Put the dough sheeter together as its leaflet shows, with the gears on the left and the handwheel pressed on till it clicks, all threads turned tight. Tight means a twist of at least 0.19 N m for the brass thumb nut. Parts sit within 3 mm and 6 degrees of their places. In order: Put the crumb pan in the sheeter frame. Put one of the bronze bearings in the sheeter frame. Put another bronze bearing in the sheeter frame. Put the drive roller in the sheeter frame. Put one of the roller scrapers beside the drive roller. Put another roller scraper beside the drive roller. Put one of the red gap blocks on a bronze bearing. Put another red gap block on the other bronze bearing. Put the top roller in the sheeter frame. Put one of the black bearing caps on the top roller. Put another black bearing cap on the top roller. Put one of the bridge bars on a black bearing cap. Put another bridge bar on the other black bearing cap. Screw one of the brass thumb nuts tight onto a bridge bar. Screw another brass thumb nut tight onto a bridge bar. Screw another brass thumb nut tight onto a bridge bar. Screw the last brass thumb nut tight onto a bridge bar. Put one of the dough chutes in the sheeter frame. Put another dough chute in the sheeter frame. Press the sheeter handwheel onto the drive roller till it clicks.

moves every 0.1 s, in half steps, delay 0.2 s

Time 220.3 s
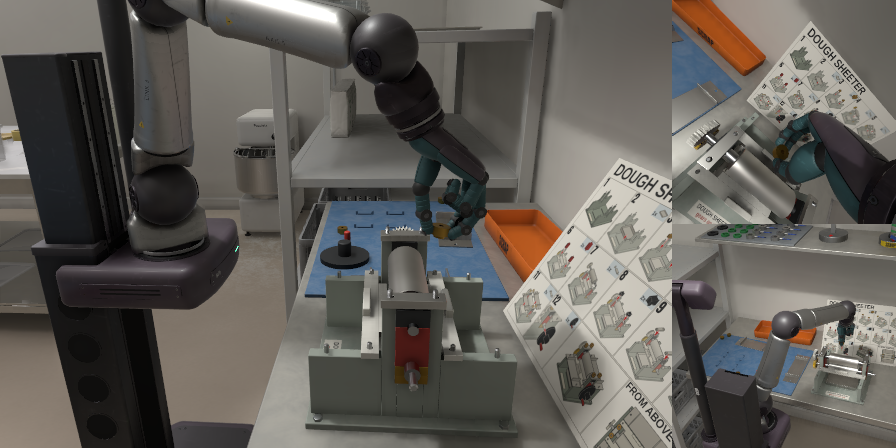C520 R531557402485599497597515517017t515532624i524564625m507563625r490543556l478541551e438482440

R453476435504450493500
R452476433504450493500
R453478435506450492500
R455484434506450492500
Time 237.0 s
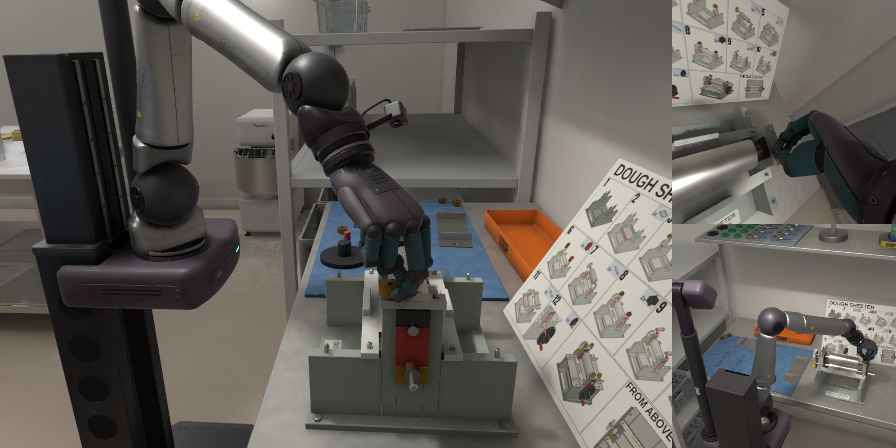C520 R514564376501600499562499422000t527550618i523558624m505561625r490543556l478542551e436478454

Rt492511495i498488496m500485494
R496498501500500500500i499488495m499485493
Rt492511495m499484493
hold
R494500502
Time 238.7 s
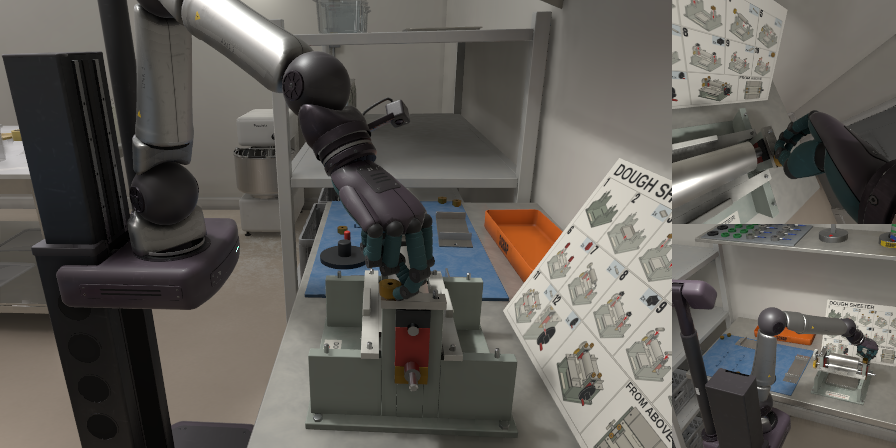C520 R515563376502600499562498421005t525545617i523566626m506564625r490542561l478540555e436478454

Rt494490501r500500502l500500501
R501502502501498502500t501504500i500499499m500499500r500500501
Rt503509500l500500501
Rt503507500
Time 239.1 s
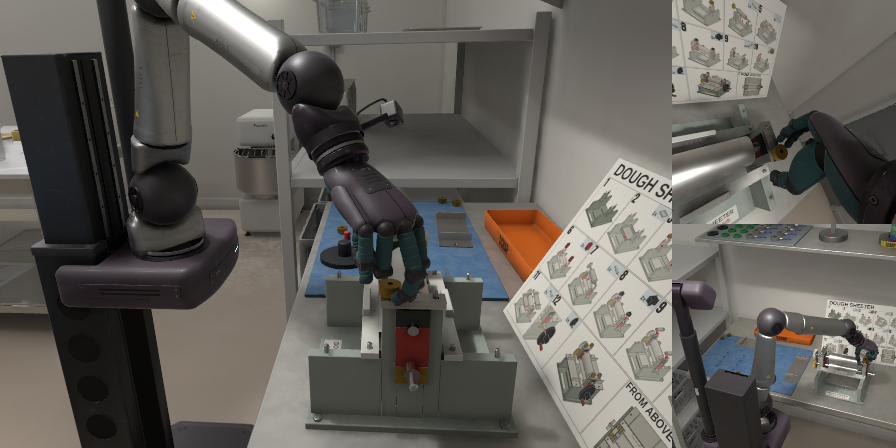C520 R513563376500600500561499421043t511513624i524572627m506571625r490540565l479539559e436478454

hold
R498498501500498500500
R498500501500478500500t500502501i500499500
R498500501501452502500
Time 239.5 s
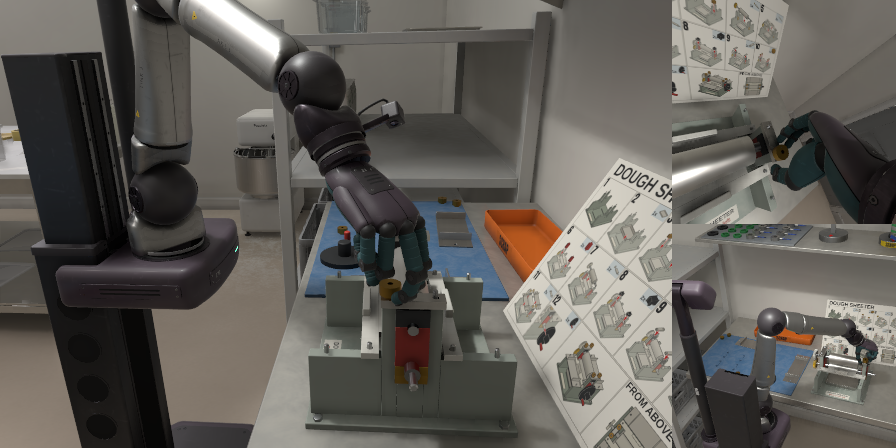C520 R513564376500600500562500421033t515522624i524571626m506570625r490540566l479539560e436478454

R498500499500430500500
R498500499500414500500
R499500498501402498500
R500500500502394499500i500500499
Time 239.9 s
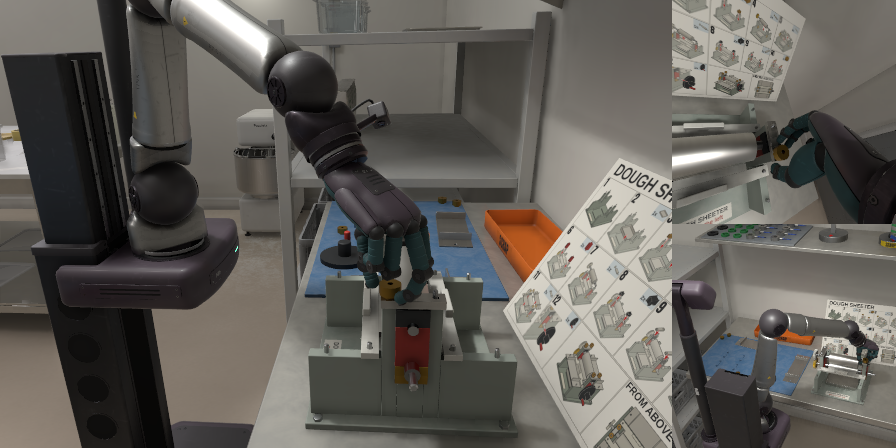C520 R513564376499600500577501436031t515524625i524570626m506570625r490540566l479539560e434478450

R500500500502382499500
R498498501501388498500
R498498499501420498500
R496498501501458498500
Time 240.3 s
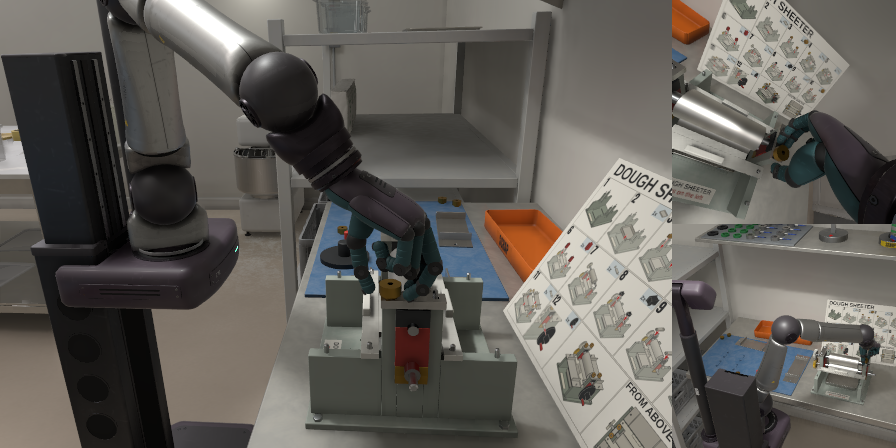C520 R513564376498600499600502498031t515524625i524570625m506570625r490540566l479539560e431483433

hold
hold
hold
hold
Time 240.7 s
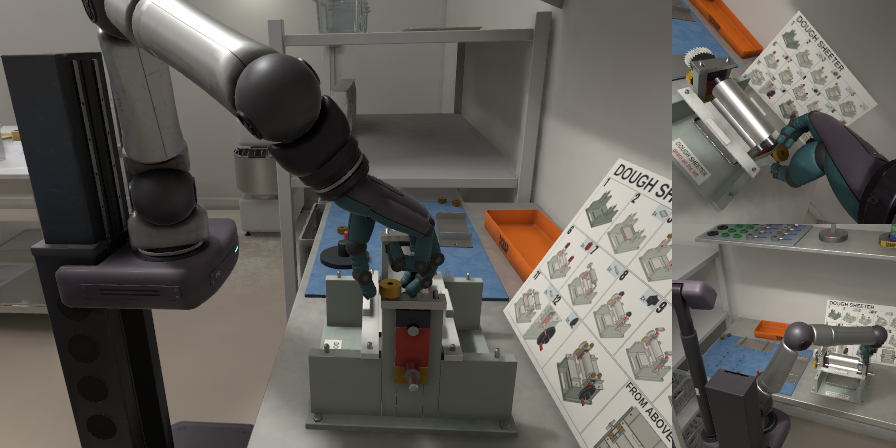C520 R513564376500600500597500524031t515524625i524570625m506570625r490540566l479539560e431485428

hold
hold
R498500499
hold
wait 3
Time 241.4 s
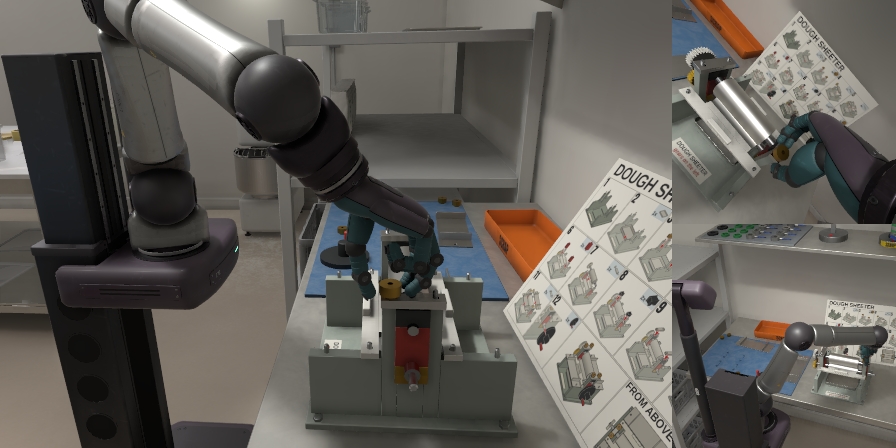C520 R513564375500600500597500524031t515524625i524570625m506570625r490540566l479539560e431486428

Rt500509500i500493501m500492500
Rt500512500i500490501m500488500
Rt500508500i500489500
R499498502500504500500t501508497i499497498m500497498r500500499l500500499
R498500501501528502500t502520492i498493496m500493495r500500497l501500498
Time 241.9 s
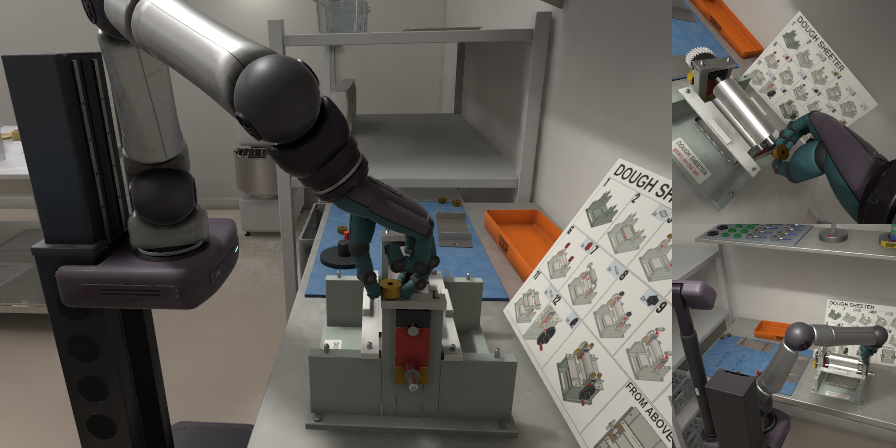C520 R513564375500600500597500524018t515530625i524564626m506563626r490540566l479539560e431486428

R498500501500558500500t504530487i498489495m499488493l501500497
R499498502500580500500i498487495r500500497
R499496502498584499500i498487496m499487495r500500497l501501497
R500496500498560499500t509527489m500486494r500500497
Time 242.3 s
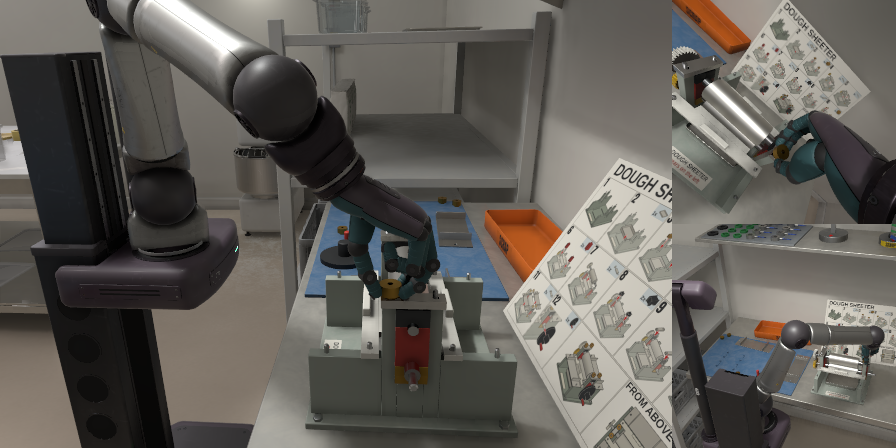C520 R513564376499600500600501499015t511533624i524562625m506563625r490540563l479539557e431483434

R500496500498534499500t511527489r500500497l500500498
R500496500500512500500t512527489r500500497l500500498
hold
Rt513528489r500501498l500501498
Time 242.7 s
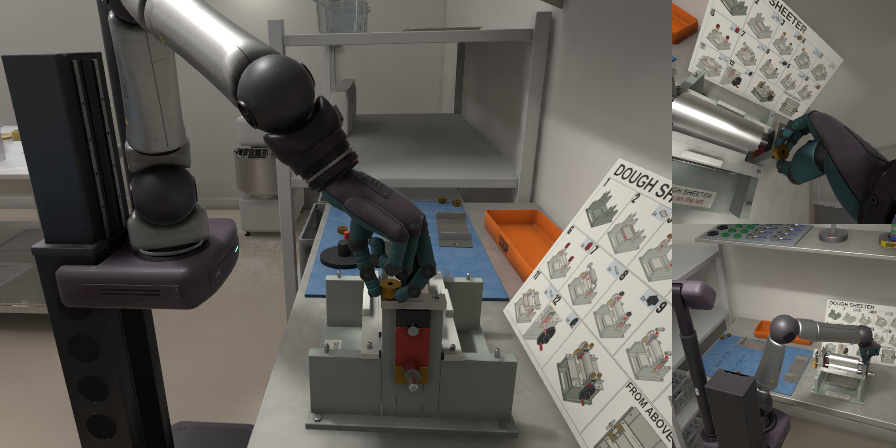C520 R513564376500600500596500473014t509533623i525562625m506562625r490540559l479539554e431480441

hold
hold
R501498502500522500500t513528488r499501499l500501499
R501498502500544500500
R501498502498560501500
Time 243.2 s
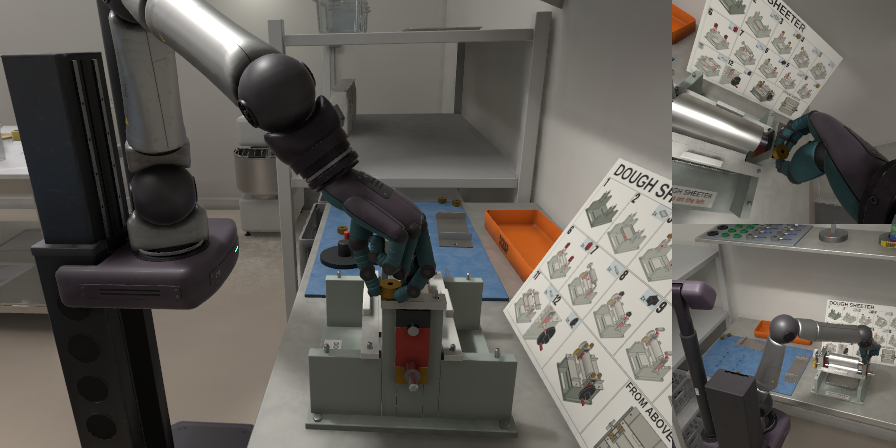C520 R513564375500600500596500473014t510533624i525562625m506562625r490541558l479540552e431480441

R500498500498562501500i496488495r500501499l500501499
R500498500498546501500
hold
R497498497500512500500t514528488i497490496m499485493r500501499
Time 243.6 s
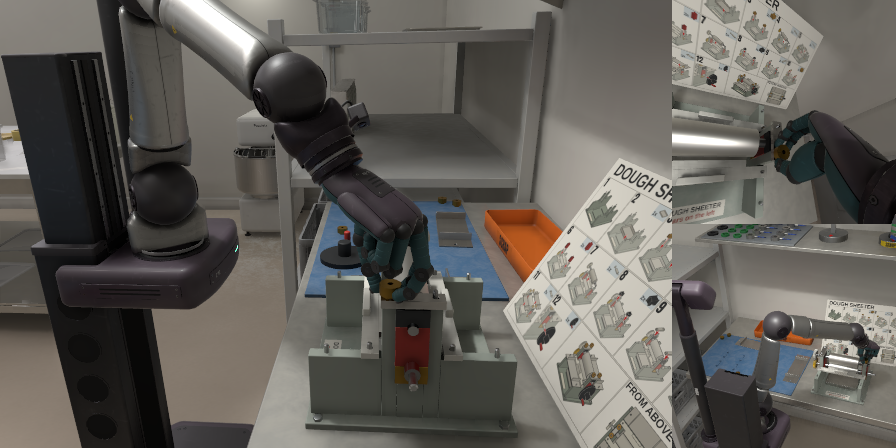C520 R513564376499600500583501445014t512533624i525561624m506563625r490542556l478542551e433478447

hold
hold
hold
R498500501500500500500t515528487
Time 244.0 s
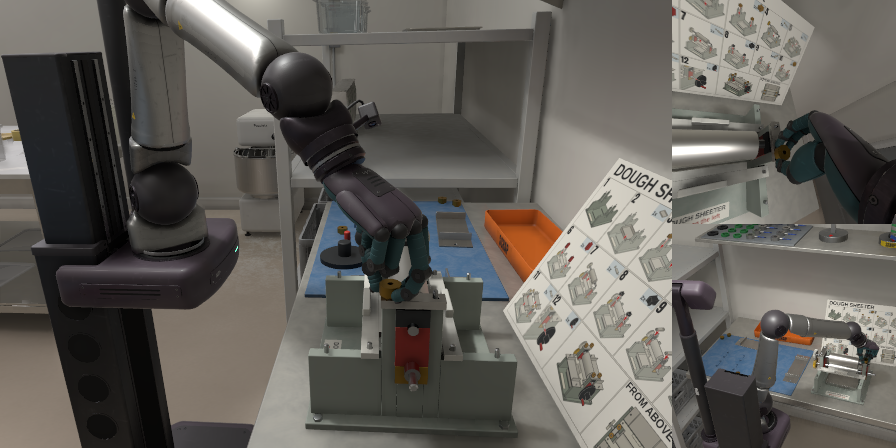C520 R513564376499600500579501439014t511533624i524560624m505563625r490543556l478542551e434478450

hold
hold
hold
R498500501500500500500
Rt515528488i497489496
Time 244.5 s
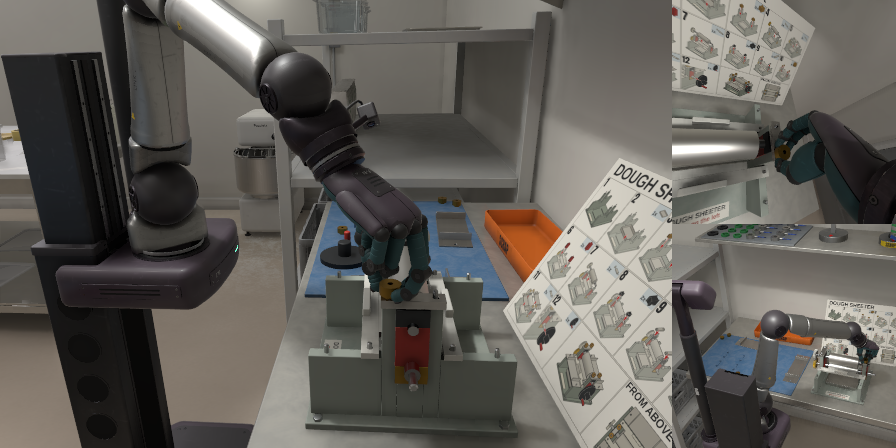C520 R513564376499600500580501440014t512533623i524561624m505564625r490543556l478542551e433478450

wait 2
Rt514527488
R498498499500504500500t507513496i498495498m501493497
R496496495500506500500t500499500i500501500m500500501
Rt500498500i500502500m500502500
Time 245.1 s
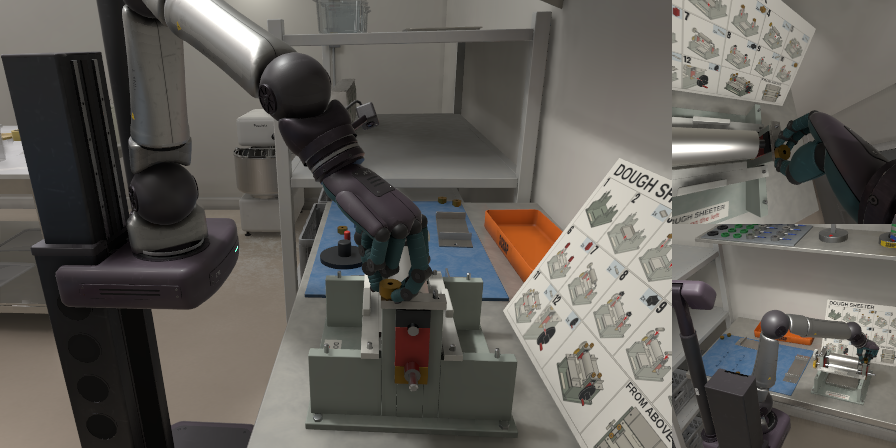C520 R513564376499600500580501441014t513533623i524561624m505564625r490543556l478542551e433478450

Rt501496500i500504500m499504500
R497498497t501493500i500506500m500507499r500498502l500499502
Rt502492500i499508500m501504500r500499503l500499503
Rt502496500i499504500r500498507l501498506
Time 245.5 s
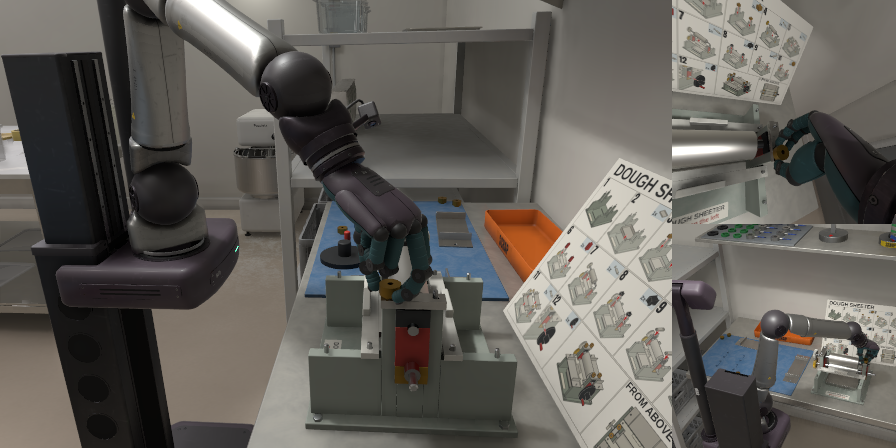C520 R513564376499600500579501439021t512530624i525564625m505566625r490543556l478542551e434478450

Ri499501501l501499503
Rt501501501
Rr500500502l500500502
Rr500500502
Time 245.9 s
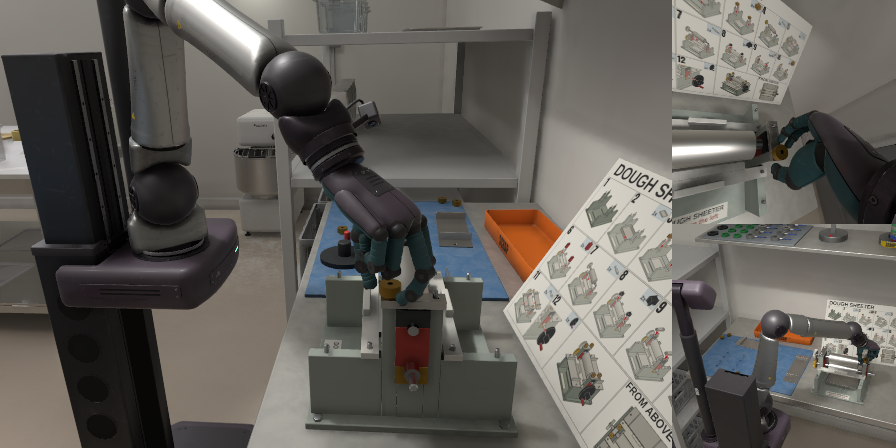C520 R513564375499600500579501438032t515524624i524571625m506570625r490540562l478540556e434478450

Rr500500502
Rr500500502l500500502
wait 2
R499476504t500497500i500502500m501502500l501499501
R497456511500496500500
R497438530501488502500
